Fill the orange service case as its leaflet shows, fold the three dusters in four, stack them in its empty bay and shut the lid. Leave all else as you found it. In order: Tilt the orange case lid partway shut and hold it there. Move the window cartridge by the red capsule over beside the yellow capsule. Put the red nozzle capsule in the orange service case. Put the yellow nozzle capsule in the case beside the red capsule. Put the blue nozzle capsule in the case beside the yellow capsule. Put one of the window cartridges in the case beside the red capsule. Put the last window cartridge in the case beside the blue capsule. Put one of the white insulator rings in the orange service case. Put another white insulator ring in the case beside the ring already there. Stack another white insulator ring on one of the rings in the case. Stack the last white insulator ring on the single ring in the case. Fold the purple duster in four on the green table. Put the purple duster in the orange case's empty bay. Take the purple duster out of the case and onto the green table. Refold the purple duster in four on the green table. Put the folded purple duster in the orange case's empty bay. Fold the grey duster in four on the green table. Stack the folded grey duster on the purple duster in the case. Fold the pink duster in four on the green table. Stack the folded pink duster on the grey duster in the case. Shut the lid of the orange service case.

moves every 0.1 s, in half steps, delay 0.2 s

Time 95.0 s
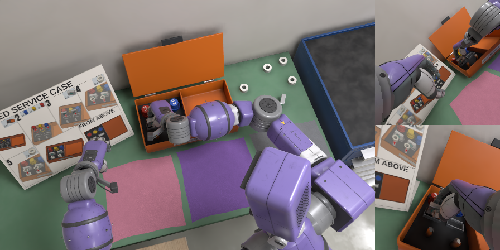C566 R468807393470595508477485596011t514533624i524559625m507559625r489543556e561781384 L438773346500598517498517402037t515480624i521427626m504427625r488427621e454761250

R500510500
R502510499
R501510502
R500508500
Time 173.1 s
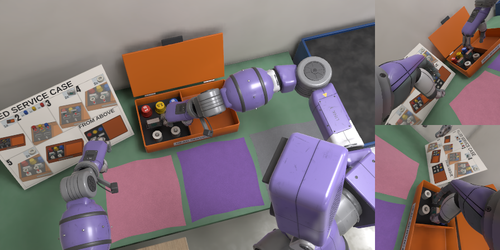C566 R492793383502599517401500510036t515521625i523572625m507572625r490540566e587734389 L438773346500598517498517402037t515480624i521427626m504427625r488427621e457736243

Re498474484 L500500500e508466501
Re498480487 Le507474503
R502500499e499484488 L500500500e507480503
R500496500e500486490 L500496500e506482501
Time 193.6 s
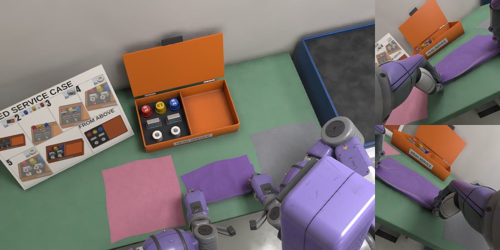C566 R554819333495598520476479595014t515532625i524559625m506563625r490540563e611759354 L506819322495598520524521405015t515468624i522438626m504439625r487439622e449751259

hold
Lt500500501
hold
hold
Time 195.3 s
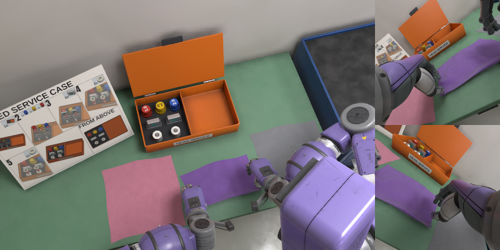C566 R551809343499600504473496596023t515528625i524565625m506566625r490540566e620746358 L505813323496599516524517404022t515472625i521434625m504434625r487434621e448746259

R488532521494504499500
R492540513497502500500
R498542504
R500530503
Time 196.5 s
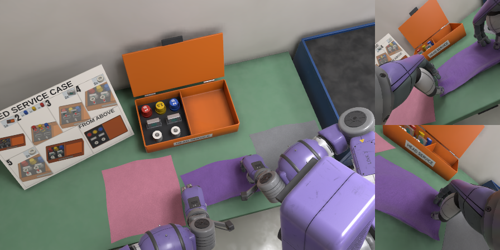C566 R550820346499600501476499597022t515528625i524565625m506566625r490540566e620751357 L505813323496599516524517404022t515472625i521434625m504434625r487434621e448746259

R505502489e496498501
hold
R502500499
hold
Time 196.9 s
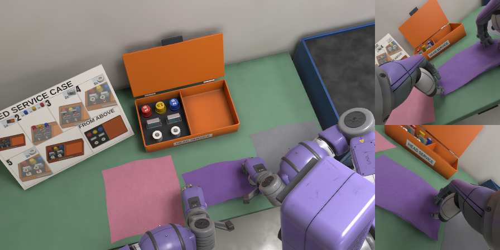C566 R551820344499600501476499597022t515529624i524565625m506566625r490540566e619751357 L505812323496599516524517404022t515472625i521434625m504434625r487434621e448746259

hold
R500490503
R497482507497500500500
R497482517492500499500
R496490525488500496500
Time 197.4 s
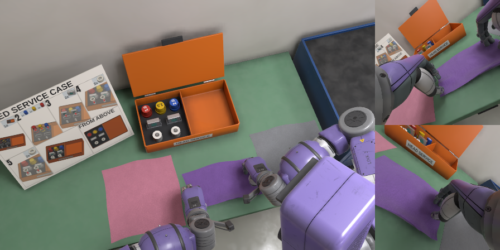C566 R551817345500600499476501597022t515528625i524565625m506566625r490540566e620749357 L505813323496599516524517404022t515472625i521434625m504434625r487434621e448746259

R494496529485500496500
R493498532484500494500
R493498532485500496500
R494498529485500496500
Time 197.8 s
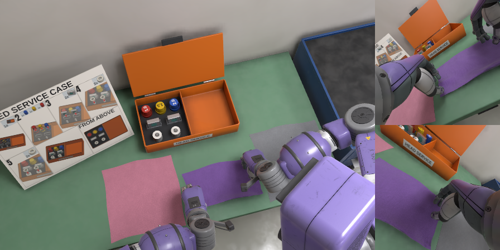C566 R550816351503599488476512596022t515528625i524565625m506566625r490540566e623746358 L505813323496599516524517404022t515472625i521434625m504434625r487434621e448746259

R496506522487500499500e502488503
R497512517492500499500e501494502
R498514511e500502500
R500510503
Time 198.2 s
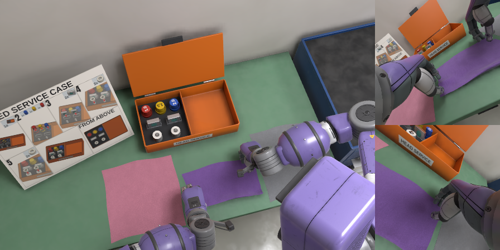C566 R549818355505598480476520595022t515528625i524565625m506566625r490540566e624744358 L505813323496599516524517404022t515472625i521434625m504434625r487434621e448746259

R502508496
R504502492500500500500
R506500491
R505500489
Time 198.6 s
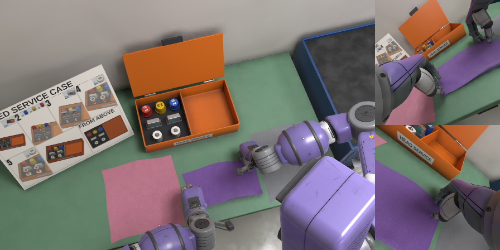C566 R549819354505598480476520595022t515528625i524565625m506566625r490540566e624744358 L505813323496599516524517404022t515472625i521434625m504434625r487434621e448746259

R505500489
R506500491
R506500491
R505500489
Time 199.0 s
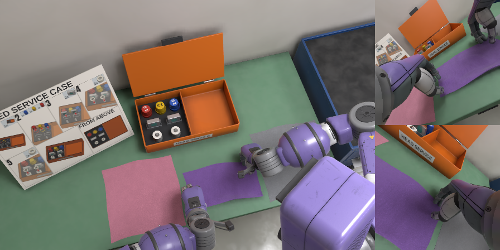C566 R550819352505598480476521595022t515528625i524565625m506566625r490540566e624745358 L505813323496599516524517404022t515472625i521434625m504434625r487434621e448746259

R503500490
R504500492
hold
hold
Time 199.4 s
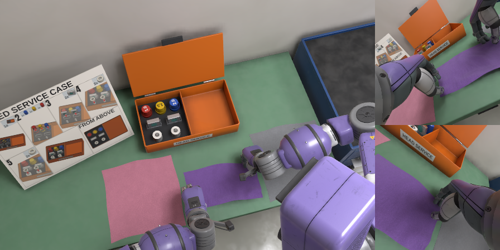C566 R551819350505598480476520595022t515528625i524565625m506566625r490540566e625745358 L505813323496599516524517404022t515472625i521434625m504434625r487434621e448746259

hold
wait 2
R502468499t500494500i500506501m500506501
R507438503t500489500i500512501m500511501e512462506
R520430515507496503500t500488500i500512500m500512500e533454501
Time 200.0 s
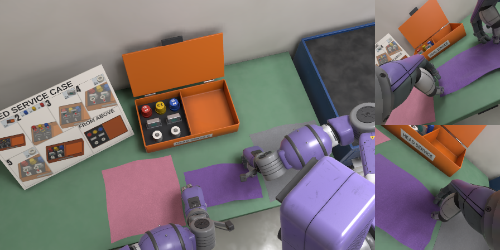C566 R552817350505598480476521595024t515527625i524566625m506567625r490540566e625744358 L505813323496599516524517404022t515472625i521434625m504434625r487434621e448746259

R537446525512494504500e553462495
R549454531515494504500
R558462533515492504500
R560468533513492505500
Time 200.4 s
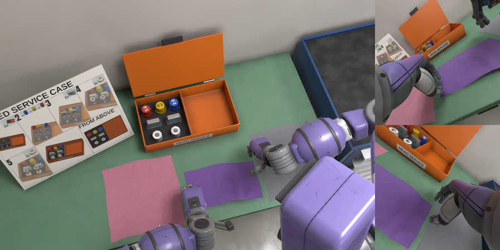C566 R559804355503599487473513595048t515516625i524578625m506578625r490540566e635736357 L505813323497599516524516404022t515472625i521434625m504434625r487434621e448746259

R565478533511492502500
R569484532508492501500
R572488530507494503500e587484446
R574492528507494503500e585482440
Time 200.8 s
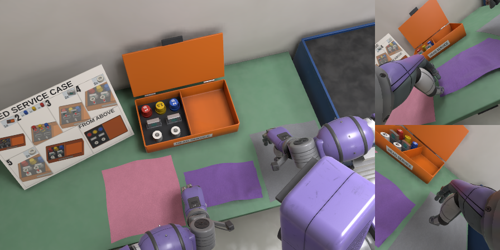C566 R572799362501600496467504594048t515515625i524578625m506579625r490540566e654733349 L505813323497599516524517404022t515472625i521434625m504434625r487434621e448746259

R571494528506494501500
R571494528504494502500
R567494526504494502500
R543496516
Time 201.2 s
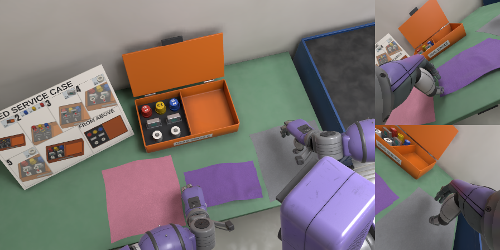C566 R587797368500600500462500593048t515515625i524578625m506579625r490540566e670730335 L505813323497599516524517404022t515472625i521434625m504434625r487434621e448746259

R516498506
hold
hold
L503494510497514502500t500503499i500498500m500498500r500498500
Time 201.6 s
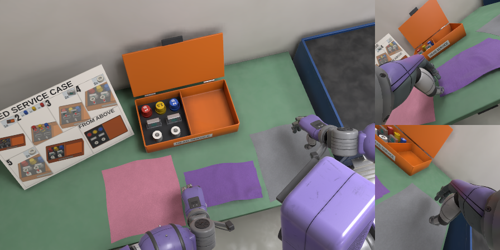C566 R593797370499600501461498592048t515515625i524578625m506579625r490540566e675730330 L505813323497599516524517404022t515472625i521434625m504434625r487434621e448746259

L506490523494528502500t500508499i500492500m500492500r500492500
L505488528494534499500t500513499i500488500m500487500r500488500
L505488528494536499500t500510500r500490500
L504488527496536501500
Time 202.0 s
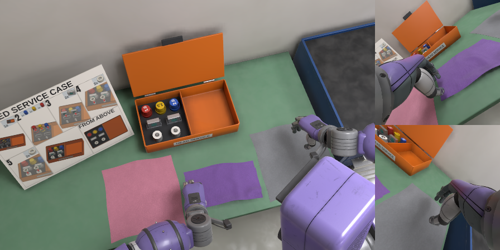C566 R593797370499600501461498592048t515515625i524578625m506579625r490540566e675730330 L506811326498599513508514401036t515479624i521427625m504427625r487427622e447742259

L507488524496534501500
L511492522494534499500
L512492521496536501500e499470520
L513494518497534500500e502468523
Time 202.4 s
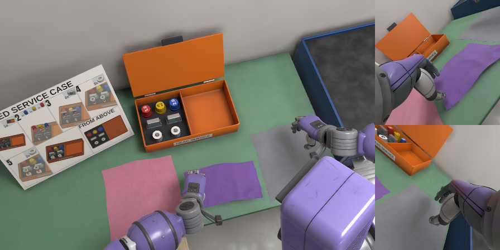C566 R593797370499600501461498592048t515515625i524578625m506579625r490540566e675730330 L508809331501600510483510402047t515484624i521422625m504421625r487421621e446737260

L515496514497534500500
L518498512497534502500
L519498509497536502500
L519498509498534501500
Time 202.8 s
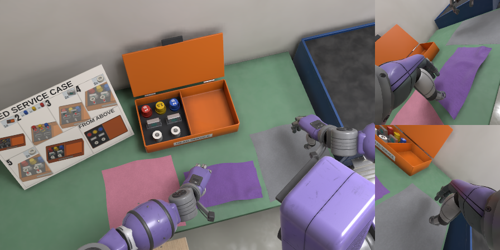C566 R593797370499600501461498592048t515515625i524578625m506579625r490540566e675730330 L511808334502600507458507409048t515484624i521422625m504421625r487421621e447730265

L520498508498534501500e509478530
L520500508498534501500e511478534
L520500508498536501500e515472538
L520500508497536502500e520468545
